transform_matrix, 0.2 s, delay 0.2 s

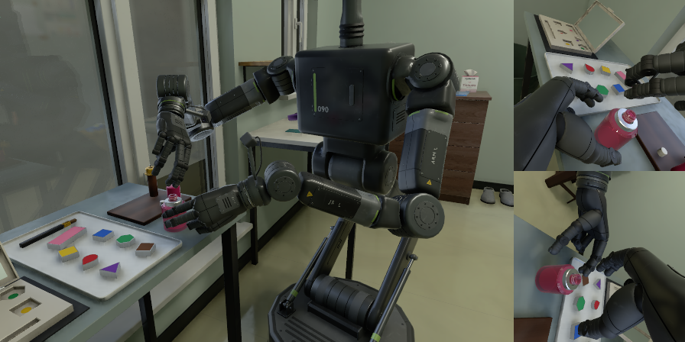R 554 -151 122, 51 -8 -86, 17 99 1, 79, tips 15 2 125, 23 95 126, 6 97 126, -10 40 66, -21 40 60. L 550 -87 54, 9 -89 -46, -99 -10 0, 76, tips 15 -2 126, 24 -92 127, 6 -93 125, -10 -40 66, -22 -39 59. Base. Camera 932 493 369, -69 -65 -32, -68 73 -2
right matrix: -0.843 0.171 0.511 0.554 0.152 0.985 -0.079 -0.151 -0.516 0.011 -0.856 0.122; gripper: 0.079; thumb: 0.015 0.002 0.125; index: 0.023 0.095 0.126; middle: 0.006 0.097 0.126; ring: -0.010 0.040 0.066; little: -0.021 0.040 0.060
left matrix: 0.044 -0.995 0.093 0.550 -0.454 -0.103 -0.885 -0.087 0.890 -0.003 -0.456 0.054; gripper: 0.076; thumb: 0.015 -0.002 0.126; index: 0.024 -0.092 0.127; middle: 0.006 -0.093 0.125; ring: -0.010 -0.040 0.066; little: -0.022 -0.039 0.059
base: 0.000 0.000 0.000

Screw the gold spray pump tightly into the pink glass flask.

right matrix: -0.949 0.234 0.211 0.521 0.233 0.972 -0.032 -0.247 -0.212 0.019 -0.977 0.133; gripper: 0.061; thumb: 0.015 0.010 0.125; index: 0.023 0.085 0.126; middle: 0.006 0.086 0.126
left matrix: 0.044 -0.995 0.093 0.554 -0.454 -0.103 -0.885 -0.132 0.890 -0.003 -0.456 0.036; gripper: 0.068; thumb: 0.015 -0.011 0.124; index: 0.024 -0.088 0.126; middle: 0.006 -0.085 0.124; little: -0.021 -0.039 0.059
